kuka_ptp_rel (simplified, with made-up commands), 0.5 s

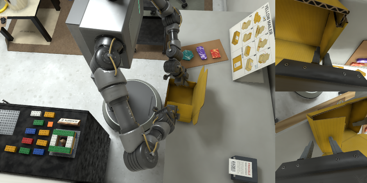R joints 63 58 -117 119 -16 -31 -54, 385 -261 898, 30 36 -88, -1 93 37, 51. L joints 33 8 -85 91 -13 -83 -84, 432 -25 848, 53 -1 -85, 3 100 0, 9. Torso joints 905. Base. Camera 330 -662 2101, -14 39 -91, 98 19 -7

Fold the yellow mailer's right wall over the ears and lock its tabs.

R: PTP_REL {A1 -4.02, A2 -15.54, A3 -6.58, A4 -8.95, A5 7.18, A6 -27.60, A7 -0.80}
R: GRIP(36.1)
L: PTP_REL {A1 0.01, A2 -0.14, A3 -0.01, A4 -0.18, A5 -0.01, A6 -0.01, A7 -0.01}
L: GRIP(0.0)
